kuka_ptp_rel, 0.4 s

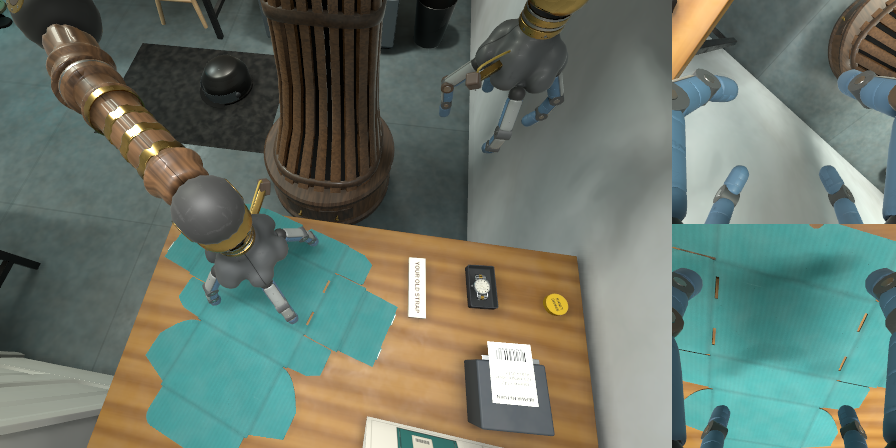R joints 11 60 -78 69 59 -90 13, 740 43 897, -1 0 -100, 74 67 -1, 195, tips 0 -110 179, 109 0 179, 0 109 179, -109 0 179. L joints -79 -52 87 138 61 -115 121, 403 428 1018, 0 0 -100, 0 -100 0, 134, tips 0 81 179, 72 0 179, 0 -72 179, -72 0 179. Torso joints 443. Base. Camera 881 234 1531, -38 -10 -92, -17 98 -4

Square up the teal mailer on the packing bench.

R: PTP_REL {A1 -5.29, A2 -0.76, A3 3.46, A4 -14.63, A5 -1.55, A6 5.74, A7 3.43}
L: PTP_REL {A1 0.03, A2 0.00, A3 0.00, A4 0.06, A5 0.01, A6 -0.02, A7 0.02}
L: GRIP(102.1)
L: SET_thumb({thumb_x 0.0, thumb_y -12.4, thumb_z 0.0})
L: SET_index({index_x -14.0, index_y 0.0, index_z 0.0})
L: SET_middle({middle_x 0.0, middle_y 13.8, middle_z 0.0})
L: SET_ring({ring_x 13.8, ring_y 0.0, ring_z 0.0})
